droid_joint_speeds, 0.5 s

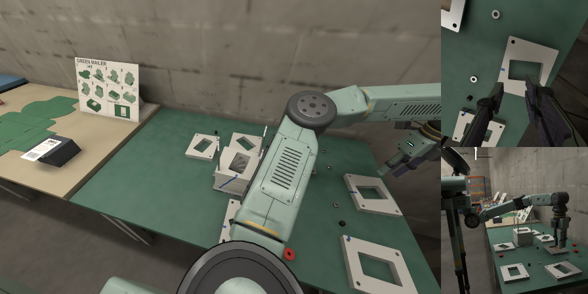R joints 6 107 91 70 74 95 -98, 679 -412 155, 0 1 -100, 37 -93 -1, 32. Torso joints 598. Base. Camera 234 23 570, 67 20 -71, 28 -96 0

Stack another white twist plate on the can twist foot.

[0.47, -0.30, 0.17, -0.55, 0.19, -0.18, 0.60, 0.73, 0.000, 0.000, 0.000, 0.000]
